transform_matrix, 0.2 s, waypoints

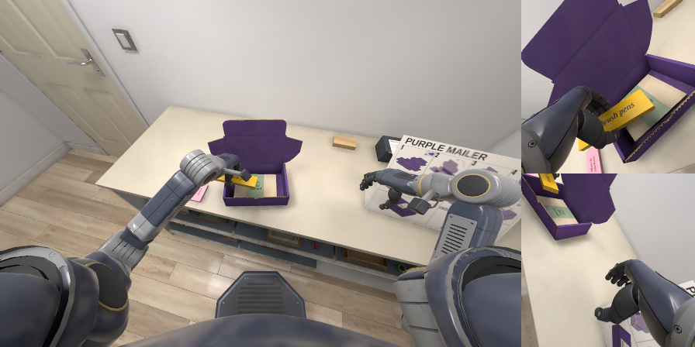R 371 -357 164, 0 0 -100, 91 42 0, 60, tips 15 10 125, 21 85 126, 4 84 125, -12 85 122, -27 87 110. L 472 99 126, 4 -1 -100, -97 24 -4, 39, tips 15 -19 124, 20 -73 125, 4 -73 125, -12 -73 121, -27 -69 109. Base. Head 0 54. Camera 106 -1 651, 59 0 -81, 0 -100 0
right matrix: -0.424 0.905 0.002 0.371 0.905 0.424 -0.005 -0.357 -0.005 0.000 -1.000 0.164; gripper: 0.060; thumb: 0.015 0.010 0.125; index: 0.021 0.085 0.126; middle: 0.004 0.084 0.125; ring: -0.012 0.085 0.122; little: -0.027 0.087 0.110
left matrix: -0.239 -0.970 0.044 0.472 -0.971 0.239 -0.008 0.099 -0.003 -0.045 -0.999 0.126; gripper: 0.039; thumb: 0.015 -0.019 0.124; index: 0.020 -0.073 0.125; middle: 0.004 -0.073 0.125; ring: -0.012 -0.073 0.121; little: -0.027 -0.069 0.109
base: 0.000 0.000 0.000
head: 0.000 0.941

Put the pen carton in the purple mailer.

right matrix: -0.424 0.906 0.002 0.371 0.906 0.424 -0.005 -0.358 -0.005 0.000 -1.000 0.164; thumb: 0.015 0.009 0.125; middle: 0.004 0.085 0.125; ring: -0.012 0.086 0.122; little: -0.027 0.086 0.110
left matrix: -0.093 -0.994 0.062 0.493 -0.996 0.092 -0.008 0.049 0.002 -0.062 -0.998 0.121; gripper: 0.024; thumb: 0.017 -0.041 0.119; index: 0.021 -0.060 0.122; middle: 0.004 -0.066 0.123; ring: -0.012 -0.071 0.121
head: 0.001 0.939
